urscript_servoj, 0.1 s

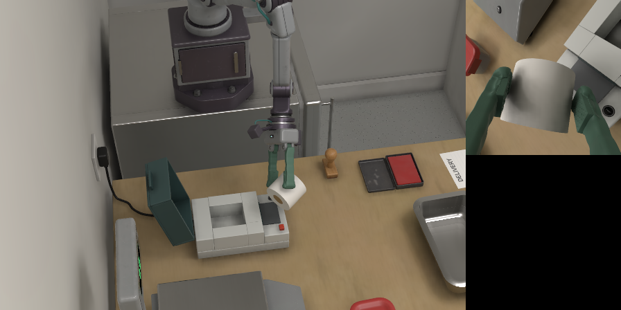R joints -24 59 120 35 -46 61, 473 111 943, 72 -13 -68, -68 -36 -64, 63. Camera 1662 -97 2278, -69 6 -72, 13 99 -4
servoj([-0.4135, 1.0248, 2.1017, 0.6032, -0.8049, 1.0596])
rq_move(93)

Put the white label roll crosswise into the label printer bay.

servoj([-0.3031, 1.0032, 2.1671, 0.4337, -0.8320, 0.7829])
rq_move(140)
